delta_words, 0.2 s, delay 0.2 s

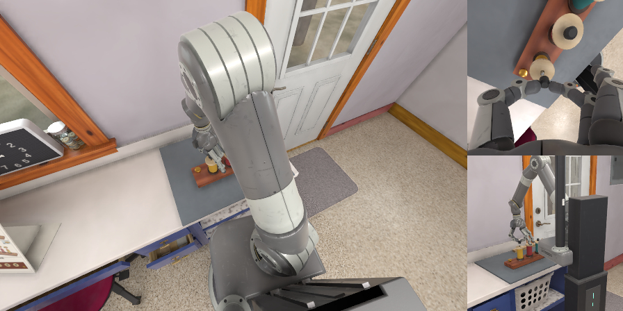R -105 687 472, 5 100 -3, 82 -6 -57, 13, tips 0 -20 158, 30 95 176, 0 16 161, -30 94 176. Base. Head -15 56. Camera 1662, 0 82 57, 100 0 0

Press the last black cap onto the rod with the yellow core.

R right 1 down 9 away 5 close 13t500508496i500500500m500487493r500501500 B500500500 E501500
